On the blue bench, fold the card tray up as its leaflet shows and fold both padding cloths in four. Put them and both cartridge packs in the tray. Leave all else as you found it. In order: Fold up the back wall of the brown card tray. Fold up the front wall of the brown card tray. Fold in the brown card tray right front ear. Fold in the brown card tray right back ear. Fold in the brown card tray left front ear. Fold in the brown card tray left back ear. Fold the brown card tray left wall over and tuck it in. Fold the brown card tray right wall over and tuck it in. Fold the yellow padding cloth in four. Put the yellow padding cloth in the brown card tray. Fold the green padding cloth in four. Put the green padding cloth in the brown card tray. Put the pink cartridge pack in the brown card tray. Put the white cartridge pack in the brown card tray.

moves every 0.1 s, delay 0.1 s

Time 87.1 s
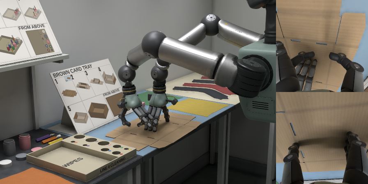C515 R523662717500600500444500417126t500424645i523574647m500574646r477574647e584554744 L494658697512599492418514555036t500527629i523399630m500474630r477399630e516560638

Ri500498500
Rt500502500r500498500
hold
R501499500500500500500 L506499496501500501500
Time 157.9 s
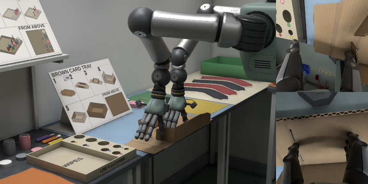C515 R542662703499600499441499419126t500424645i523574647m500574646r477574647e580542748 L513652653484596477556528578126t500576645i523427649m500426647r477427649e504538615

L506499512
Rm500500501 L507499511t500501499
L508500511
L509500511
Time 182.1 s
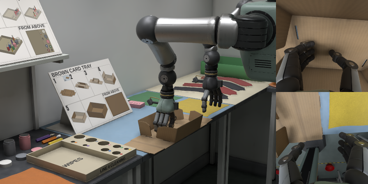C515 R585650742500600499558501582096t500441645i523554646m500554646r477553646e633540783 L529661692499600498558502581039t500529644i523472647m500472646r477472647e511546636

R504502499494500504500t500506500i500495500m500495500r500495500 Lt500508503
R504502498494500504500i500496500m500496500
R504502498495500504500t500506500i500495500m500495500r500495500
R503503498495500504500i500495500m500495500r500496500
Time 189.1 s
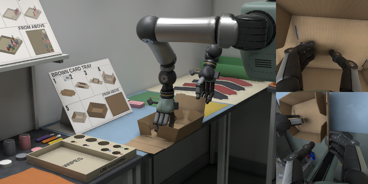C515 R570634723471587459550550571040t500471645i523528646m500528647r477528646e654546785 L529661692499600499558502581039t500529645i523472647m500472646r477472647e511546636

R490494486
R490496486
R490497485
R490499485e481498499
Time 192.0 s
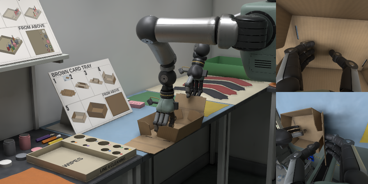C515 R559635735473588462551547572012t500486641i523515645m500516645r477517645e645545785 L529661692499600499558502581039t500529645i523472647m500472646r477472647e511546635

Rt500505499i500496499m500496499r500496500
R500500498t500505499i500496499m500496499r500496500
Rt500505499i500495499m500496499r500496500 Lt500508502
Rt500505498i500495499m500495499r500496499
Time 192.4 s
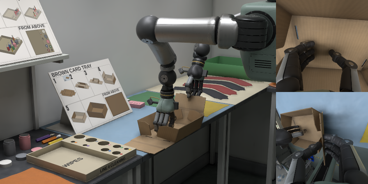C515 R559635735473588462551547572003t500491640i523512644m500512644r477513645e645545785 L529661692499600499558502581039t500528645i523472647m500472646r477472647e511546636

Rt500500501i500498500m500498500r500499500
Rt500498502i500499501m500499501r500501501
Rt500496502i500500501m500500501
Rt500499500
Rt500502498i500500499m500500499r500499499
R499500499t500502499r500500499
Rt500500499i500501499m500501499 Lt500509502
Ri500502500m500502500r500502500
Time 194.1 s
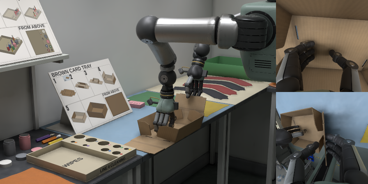C515 R559635735473588462551547572019t500482643i523519646m500519646r477519646e645545785 L529661692499600498558502581039t500529644i523472647m500472646r477472647e511546636

R500501498t500497501
R499503498m500501500r500501500
R499504497
R499504497
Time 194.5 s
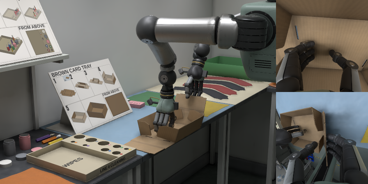C515 R559636734473588462551547572024t500478644i523520646m500520646r477520646e645545785 L529661692499600498558502581039t500529644i523472647m500472646r477472647e511546636

R499503498 Lt500508503
hold
hold
hold
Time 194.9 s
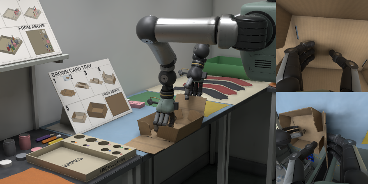C515 R559637734473588462551547572025t500478645i523521646m500521647r477521646e644546785 L529661692499600499558502581039t500529645i523472647m500472646r477472647e511546636

Rt500501500i500499500m500498500r500499500
Rt500504500i500496500m500495500r500496500
hold
Rt500504500i500496500m500495500r500496500
Rt500504500i500496500m500495500r500496500
Rt500504500i500496500m500498500r500496500
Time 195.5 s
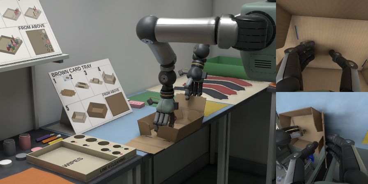C515 R559637734473588462551547572018t500481645i523517646m500517647r477518646e644546785 L529661692499600499558502581039t500529645i523472647m500472646r477472647e511546635

Rt500504500i500496500m500501500r500495500
Rt500504500i500496500r500495500
Rt500504500i500495500m500501500r500495500
Rt500504500i500495500r500501500
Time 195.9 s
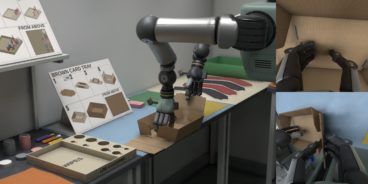C515 R559637734473588462551547572013t500486645i523513646m500516647r477513647e644546785 L529661692499600499558502581039t500529645i523472647m500472646r477472647e511546635

Rt500504500i500495500r500501500
Rt500504500i500499500r500502500
Rt500504500i500501500
Rt500504500
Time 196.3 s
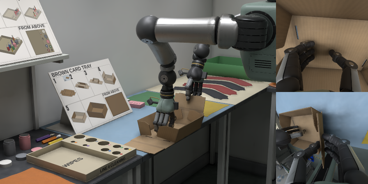C515 R559637734473588462551547572009t500490645i523509647m500516647r477513647e644546785 L529661692499600499558502581039t500529645i523472647m500472646r477472647e511546635

Rt500502499i500497499m500498499r500498499
Rt500507496i500493498m500494498r500495498
Rt500512493i500490496m500492497r500492497
Rt500512493i500490496m500493497r500493497
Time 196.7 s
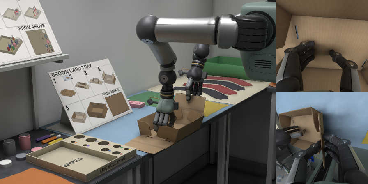C515 R559637734473588462551547572004t500493644i523510647m500514646r477512646e644546785 L529661692499600499558502581039t500529645i523472647m500472646r477472647e511546635

Rt500512494i500489496r500493498
Rm500496499
Lt500508502
hold
Rm500497499
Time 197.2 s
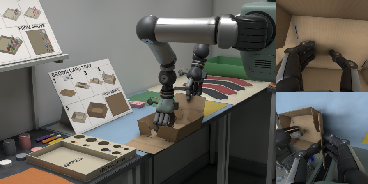C515 R559637734473588462551547572000t500493643i523509647m500510645r477510646e644546785 L529661692499600499558502581039t500529645i523472647m500472646r477472647e511546635

R499499498
R497498496503500498500e488493500
R495497493507500496500
R494497491508500494500
R494498491508500494500
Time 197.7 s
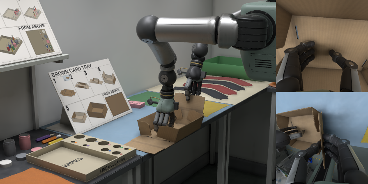C515 R558636732477592468553540575000t500494643i523509647m500510645r477510646e639543785 L529661692499600498558502581039t500529645i523472647m500472646r477472647e511546636

R495499492508500494500
R495500493508500494500
R496501494508500494500
R496503494508500494500
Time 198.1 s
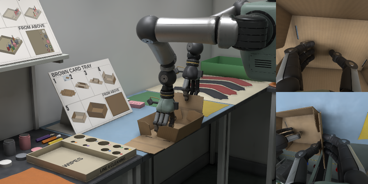C515 R556635730485597479556526579000t500494643i523509647m500510645r477510646e626540782 L529661692499600499558502581039t500529645i523472647m500472646r477472647e511546636

R496505495509500494500
R497506495509500494500
R497507495508500494500t500510495
R497508496507500494500
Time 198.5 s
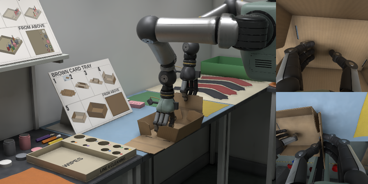C515 R555636728494599492558510581000t500494643i523509647m500510645r477510646e614536777 L529661692498600499558502581039t500529645i523472647m500472646r477472647e511546636

R498508497 Lt500508501
R499507498501499499500
hold
R500504500500500500500 Lt500508502
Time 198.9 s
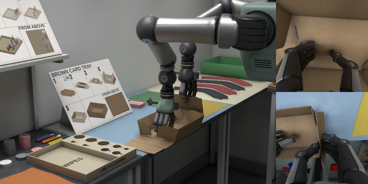C515 R554637727498600497558504582000t500493644i523509647m500510645r477510646e607536773 L529661692499600499558502581040t500529644i523472647m500472646r477472647e511546636

hold
hold
R498506497503500498500
R497509496506500496500
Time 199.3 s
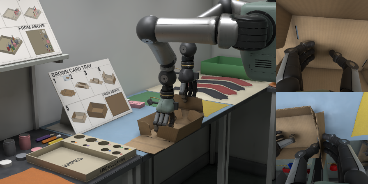C515 R554637728498600498558502581000t500493644i523509647m500510645r477510646e607536773 L529661692499600498558502581040t500529644i523472647m500472646r477472647e511546636

R497511495507499494500e472498480 Lt500507503
R497512496507499494500e472496478
R497512496506500495500e475498479
R498513497505500496500e479501482
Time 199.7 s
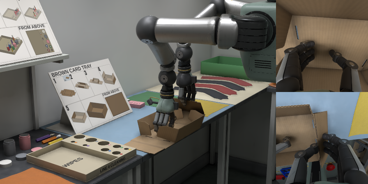C515 R553641726507599509557488581001t500492644i523509647m500510645r477510646e596534765 L529661692499600499558502581040t500529645i523472647m500472646r477472647e511547636

R498514497504500497500e483505485
R497514496503500498500e487508489
R498510496e493507494
hold
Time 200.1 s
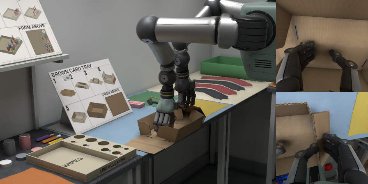C515 R553645726512598517557479580002t500491645i523511647m500511645r477511646e588535758 L529661692499600499558502581039t500529645i523472647m500472646r477472647e511546636

hold
hold
R499498498495500503500t500507497i500494498m500499500r500496499 Lt500508502
R500493500492500506500t500499500i500499500m500499500r500499500
R501491502490499507500i500501500m500501500r500501500
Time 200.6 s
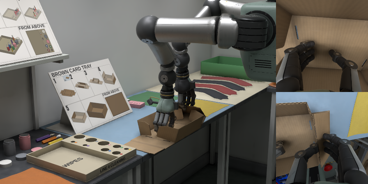C515 R553645726511598516557480580002t500491645i523511647m500511645r477511646e589535758 L529661692499600499558502581039t500529645i523472647m500472646r477472647e511546636

R502491503491500506500i500501500m500500499r500501500
R503492504493500505500m500501500
R503493504494500504500
R503494503494500504500t500497499i500504500m500504500r500504500
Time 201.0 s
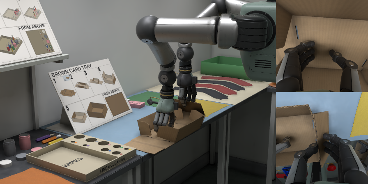C515 R554641727503600505558495581004t500489645i523512647m500511645r477512646e599533767 L529661692499600499558502581040t500529645i523472647m500472646r477472647e511546635

R503494503494500504500t500498500i500503500m500502500r500502500
R503493504494500504500t500495500i500505500m500505500r500505500
R503493504495500504500i500501500m500503501r500502500
R504494504493500504500t500493500i500503500m500506501r500505500
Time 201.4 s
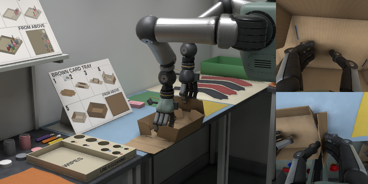C515 R555638729497600496558505581009t500487645i523515647m500514645r477515646e609533773 L529661692499600499558502581040t500529645i523472647m500472646r477472647e511546635

R504495505491500505500t500496500i500501500m500504501r500502500
R505495506491500507500t500494500i500504500m500507501r500505501 Lt500507501
R505494507491500507500t500497500i500502500m500504501r500503501
R506494507490500507500t500495500i500504500m500506501r500506501
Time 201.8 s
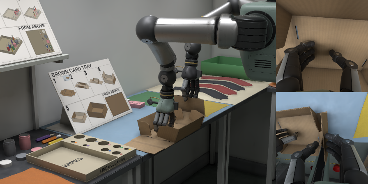C515 R557635731489598484557520580021t500482645i523518647m500520646r477519646e622534779 L529661692499600499558502581039t500529645i523472647m500472646r477472647e511546635

R507495508490500507500t500498500i500502500m500503500r500503500 Lt500507502
R508497509490500508500t500495500i500505500m500505500r500505500
R508499510489500508500t500498500i500502500m500502500r500502500
R509502512488500508500t500495500i500504500m500505500r500504500
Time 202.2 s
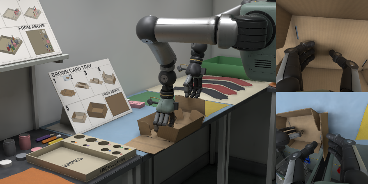C515 R559633735478593470554538576030t500478645i523521647m500525647r477524647e639539784 L529661692499600499558502581039t500529644i523472647m500472646r477472647e511546636

R510503514488500508500t500493500i500507500m500507500r500507500
R507502509492500505500t500490500i500510500m500510500r500510500
Rt500491500r500507500
Rm500504500 Lt500507503
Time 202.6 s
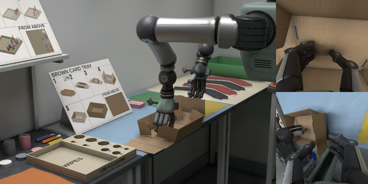C515 R563634740468584456549554568043t500471645i523528647m500532647r477531647e654544785 L529661692498600498558502581039t500529644i523472647m500472646r477472647e511546636

Rm500501500r500500499
R501501500m500498500r500499500
R505505506499500501500m500497500r500499500
R508509511498500502500 Lt500507502
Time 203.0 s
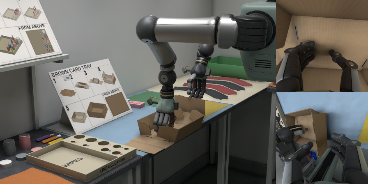C515 R563634739468584455549555568052t500466645i523533647m500536647r477533647e654544785 L529661692499600499558502581039t500529645i523472647m500472646r477472647e511546636

R508512510
R504513505499500501500e500502501
R499512498 Lt500508502
R494508491
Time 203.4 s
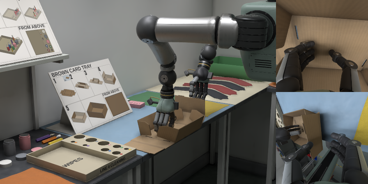C515 R566639744467582453548557567050t500465645i523533647m500533647r477533647e657546785 L529661692499600499558502581039t500528645i523472647m500472646r477472647e511546636

R491502487
R489496484
R488494482
R488495482 Lt500508502
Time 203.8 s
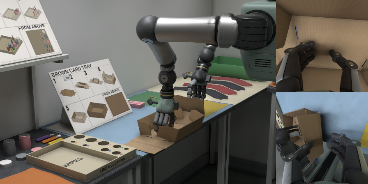C515 R562640739467582453547558567050t500465645i523533647m500533647r477533647e653546785 L529661692499600499558502581039t500529645i523472647m500472646r477472647e511546636

R488498483
R488500483
R488501483
R489503484
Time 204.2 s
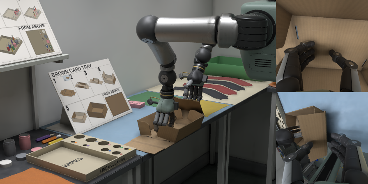C515 R557639731467582453548557567050t500465645i523533647m500533647r477533647e646547785 L529661692499600499558502581039t500529645i523472647m500472646r477472647e511546636

R490505485
R491506487e482501499
R493507490501500499500
R494507491503500498500
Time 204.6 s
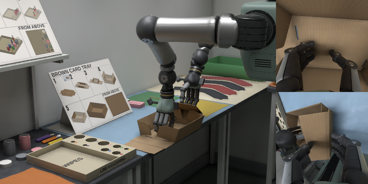C515 R553642725467582453547558567050t500465645i523533647m500533647r477533647e639548785 L529661692499600499558502581039t500529645i523472647m500472646r477472647e511546636

R494509492504500498500
R495510493504500497500
R497506496503500498500 Lt500508502
hold
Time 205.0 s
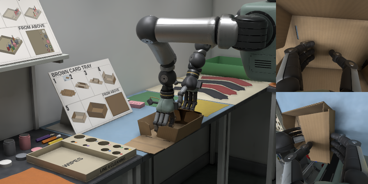C515 R550645722469585457549553569052t500464645i523533647m500533647r477533647e632548783 L529661692499600499558502581039t500529645i523472647m500472646r477472647e511546636

R501501500
R501501500t500503500 Lt500508502
R500502499501500499500t500502499i500501499m500501500r500501500
R499504497505500496500
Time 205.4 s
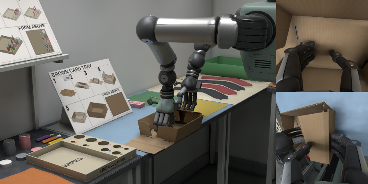C515 R550646721470585458549552570052t500463645i523533647m500533647r477533647e631548783 L529661692499600499558502581039t500529645i523472647m500472646r477472647e511546635

R498507496509500493500t500503499i500501500
R497510495510500493500
R498511496510500493500t500503500i500499500m500498500r500498500
R499511498509500493500t500501500i500499500m500499500r500499500
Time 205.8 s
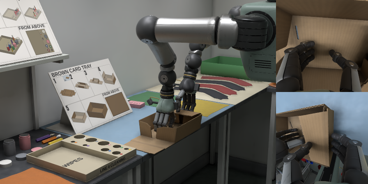C515 R549649720477592468553540575053t500463644i523534647m500534647r477534647e622547781 L529661692499600499558502581040t500529645i523472647m500472646r477472647e511546636

R500511499509500494500t500505500i500497500m500497500r500497500
R501511501509500494500t500510499i500495499m500495499r500495499
R502510502508500494500t500506499i500497499m500497499r500497499
R503511503t500505500i500499500m500499500
